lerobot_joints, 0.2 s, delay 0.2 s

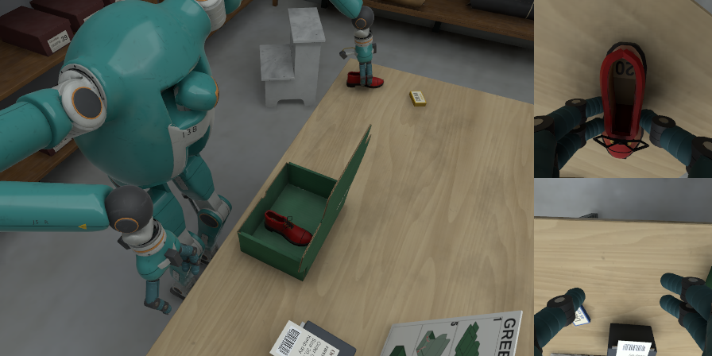R joints 41 108 -35 125 97 -68 -58, 364 -397 969, 16 1 -99, -9 100 0, 72, tips 0 -45 146, 12 43 147, -12 43 147. L joints 91 93 -122 78 116 -39 -72, 423 630 830, 18 9 -98, -44 90 0, 28, tips 0 22 145, 12 -22 146, -12 -24 146. Torso joints 472. Base. Camera 683 -615 1674, -32 58 -75, 89 46 -1
{"right_j1.pos": 41.4, "right_j2.pos": 108.2, "right_j3.pos": -34.7, "right_j4.pos": 125.3, "right_j5.pos": 97.1, "right_j6.pos": -68.4, "right_j7.pos": -57.5, "right_grip.pos": 57, "right_thumb_x.pos": 0.0, "right_thumb_y.pos": -45.2, "right_thumb_z.pos": 145.6, "right_index_x.pos": 11.5, "right_index_y.pos": 43.4, "right_index_z.pos": 146.6, "right_middle_x.pos": -11.5, "right_middle_y.pos": 43.4, "right_middle_z.pos": 146.6, "left_j1.pos": 90.7, "left_j2.pos": 93.1, "left_j3.pos": -122.4, "left_j4.pos": 77.5, "left_j5.pos": 115.6, "left_j6.pos": -39.0, "left_j7.pos": -72.5, "left_grip.pos": 22, "left_thumb_x.pos": 0.0, "left_thumb_y.pos": 22.4, "left_thumb_z.pos": 144.7, "left_index_x.pos": 11.5, "left_index_y.pos": -22.0, "left_index_z.pos": 145.7, "left_middle_x.pos": -11.5, "left_middle_y.pos": -23.8, "left_middle_z.pos": 146.3, "t1.pos": 472.0, "forward.pos": 0.0, "left.pos": 0.0, "turn_left.pos": 0.0}

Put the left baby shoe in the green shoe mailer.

{"right_j1.pos": 41.4, "right_j2.pos": 108.1, "right_j3.pos": -34.7, "right_j4.pos": 125.2, "right_j5.pos": 97.1, "right_j6.pos": -68.4, "right_j7.pos": -57.6, "right_grip.pos": 57, "right_thumb_x.pos": 0.0, "right_thumb_y.pos": -45.4, "right_thumb_z.pos": 145.6, "right_index_x.pos": 11.5, "right_index_y.pos": 43.7, "right_index_z.pos": 146.6, "right_middle_x.pos": -11.5, "right_middle_y.pos": 44.5, "right_middle_z.pos": 146.6, "left_j1.pos": 100.3, "left_j2.pos": 101.0, "left_j3.pos": -117.8, "left_j4.pos": 82.0, "left_j5.pos": 108.5, "left_j6.pos": -52.5, "left_j7.pos": -69.4, "left_grip.pos": 10, "left_thumb_x.pos": 0.0, "left_thumb_y.pos": 10.0, "left_thumb_z.pos": 141.3, "left_index_x.pos": 11.5, "left_index_y.pos": -14.6, "left_index_z.pos": 144.4, "left_middle_x.pos": -11.5, "left_middle_y.pos": -11.5, "left_middle_z.pos": 143.1, "t1.pos": 472.1, "forward.pos": 0.0, "left.pos": 0.0, "turn_left.pos": 0.0}
